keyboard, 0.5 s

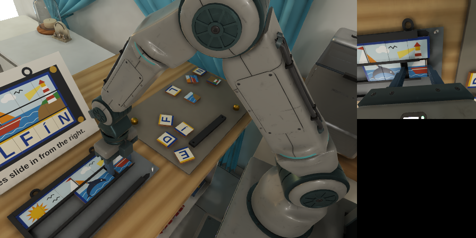R -119 606 422, 0 100 0, 60 0 80, 57. Camera 626, 6 70 72, 100 -9 0

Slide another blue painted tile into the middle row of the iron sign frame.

> a1 r12
